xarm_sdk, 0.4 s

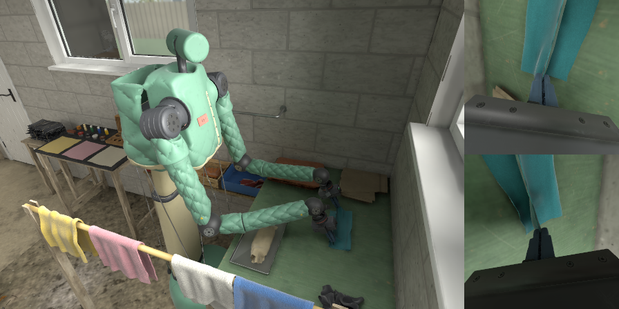R 788 -13 859, 52 0 -86, 86 0 52, 2. L 785 242 858, 51 -1 -86, -86 0 -51, 2. Base. Camera 758 -1065 1974, -35 77 -53, 92 38 -6
right.set_servo_cartesian([787.5, -13.3, 858.6, 148.9, 0.1, 89.9])
right.set_gripper_position(15)
left.set_servo_cartesian([785.3, 242.0, 858.5, -149.1, -0.3, -90.2])
left.set_gripper_position(17)
base.move(0.0, 0.0, 0.0)

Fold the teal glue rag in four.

right.set_servo_cartesian([779.2, -13.9, 839.0, 144.3, -0.2, 89.8])
right.set_gripper_position(31)
left.set_servo_cartesian([776.5, 242.2, 838.8, -144.3, 0.1, -90.2])
left.set_gripper_position(31)
